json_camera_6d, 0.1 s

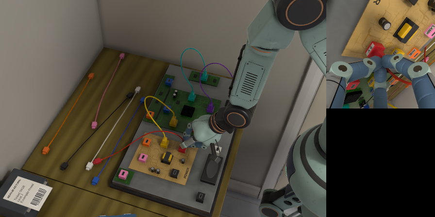R 73 106 1233, -51 41 75, -81 -53 -27, 0, tips 0 -6 145, 8 5 147, -8 4 147. Base. Camera 1907, 0 -65 -76
{"arm": {"position": [0.073, 0.106, 1.233], "rotation": [-0.289, 0.746, -0.600, -0.807, -0.527, -0.266], "gripper": 0.000, "thumb": [0.000, -0.006, 0.145], "index": [0.008, 0.005, 0.147], "middle": [-0.008, 0.004, 0.147]}, "base": [0.000, 0.000, 0.000]}

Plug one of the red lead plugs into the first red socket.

{"arm": {"position": [0.073, 0.108, 1.235], "rotation": [-0.288, 0.747, -0.600, -0.811, -0.523, -0.262], "gripper": 0.000, "thumb": [0.000, -0.003, 0.144], "index": [0.000, 0.000, 0.143], "middle": [0.000, 0.000, 0.143]}, "base": [0.000, 0.000, 0.000]}
